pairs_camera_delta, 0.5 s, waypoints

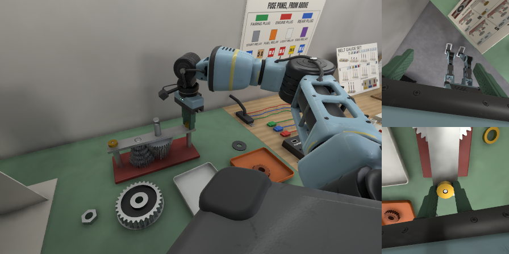R -8 -13 655, 0 81 59, -57 -48 66, 29. L -418 144 -25, 0 81 58, 59 -47 65, 110. Base. Head -54 36. Camera 501, 0 -81 -58

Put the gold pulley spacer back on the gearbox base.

R: position x=-1 y=+0 z=+0 rotation rx=+0.1 ry=+0.3 rz=+0.5 grip=+13 | L: position x=+0 y=+0 z=+0 | base forward=+0 left=+0 turn_left=+0.0 | head pan=+0.1 tilt=+0.0
